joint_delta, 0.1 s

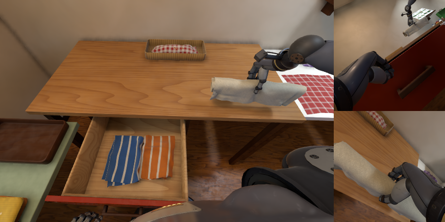R joints 47 100 -55 114 72 -55 42, 434 -503 984, -9 3 -100, 95 -31 -10, 47, tips 17 3 124, 21 66 125, 4 65 126, -13 63 122, -28 86 109. L joints 22 70 -122 107 -122 -76 145, 182 209 782, 56 -55 -61, -43 43 -79, 0, tips 15 -43 124, 21 -53 125, 4 -51 125, -12 -51 121, -27 -53 109. Torso joints 704. Base. Head -18 54. Camera 120 -23 1406, 56 -18 -81, -31 -95 0

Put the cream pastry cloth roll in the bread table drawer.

R503487518541480460543485t499530497i500485495m501491497r501495498l501501500 L500500500499500499500500t501496499i500503499m500501500r500500500l500500500 B500500500
